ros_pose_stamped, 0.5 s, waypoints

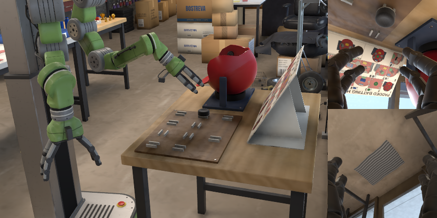R 260 -550 95, 0 0 -100, 78 63 0, 126, tips 18 -74 147, 18 74 147, -18 74 147, -18 -74 147. L 548 55 135, 72 4 -70, -19 97 -13, 63, tips 19 40 146, 18 -39 147, -18 -39 147, -18 40 146. Base. Camera 730 -1446 629, -20 91 -36, 98 19 -6
right_pose: {position: {x: 0.2603, y: -0.5502, z: 0.0949}, orientation: {x: -0.431, y: -0.902, z: -0.001, w: 0.000}}
right_gripper: {position: 0.1261}
right_thumb: {thumb_x: 0.0184, thumb_y: -0.0738, thumb_z: 0.1467}
right_index: {index_x: 0.0184, index_y: 0.0737, index_z: 0.1467}
right_middle: {middle_x: -0.0184, middle_y: 0.0737, middle_z: 0.1467}
right_ring: {ring_x: -0.0184, ring_y: -0.0737, ring_z: 0.1467}
left_pose: {position: {x: 0.5482, y: 0.0553, z: 0.1352}, orientation: {x: -0.112, y: 0.914, z: -0.023, w: 0.390}}
left_gripper: {position: 0.0627}
left_thumb: {thumb_x: 0.0186, thumb_y: 0.0395, thumb_z: 0.1464}
left_index: {index_x: 0.0184, index_y: -0.0392, index_z: 0.1468}
left_middle: {middle_x: -0.0184, middle_y: -0.0394, middle_z: 0.1466}
left_ring: {ring_x: -0.0184, ring_y: 0.0396, ring_z: 0.1464}
base: {forward: 0.0000, left: 0.0000, turn_left: 0.000}

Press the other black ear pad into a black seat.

right_pose: {position: {x: 0.2601, y: -0.5498, z: 0.0952}, orientation: {x: -0.431, y: -0.902, z: 0.001, w: -0.001}}
right_ring: {ring_x: -0.0184, ring_y: -0.0736, ring_z: 0.1467}
left_pose: {position: {x: 0.5339, y: 0.0425, z: 0.0765}, orientation: {x: -0.075, y: 0.895, z: 0.037, w: 0.438}}
left_thumb: {thumb_x: 0.0186, thumb_y: 0.0397, thumb_z: 0.1464}
left_index: {index_x: 0.0184, index_y: -0.0391, index_z: 0.1469}
left_middle: {middle_x: -0.0184, middle_y: -0.0395, middle_z: 0.1462}
left_ring: {ring_x: -0.0184, ring_y: 0.0397, ring_z: 0.1463}
